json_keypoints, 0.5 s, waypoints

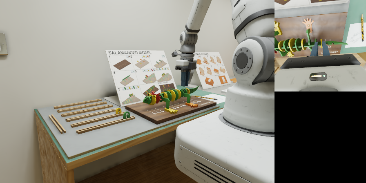R 461 -238 115, 0 -1 -100, -1 -100 1, 14. Base. Camera -97 521 293, 76 -61 -24, -62 -78 2
{"arm": {"points": [460.2, -237.5, 235.3, 460.7, -221.4, 115.2, 460.5, -255.5, 115.5]}, "base": [0.0, 0.0, 0.000]}

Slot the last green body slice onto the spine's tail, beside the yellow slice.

{"arm": {"points": [457.2, -157.3, 257.3, 452.9, -142.2, 137.1, 463.4, -174.6, 137.5]}, "base": [0.1, 0.0, 0.000]}
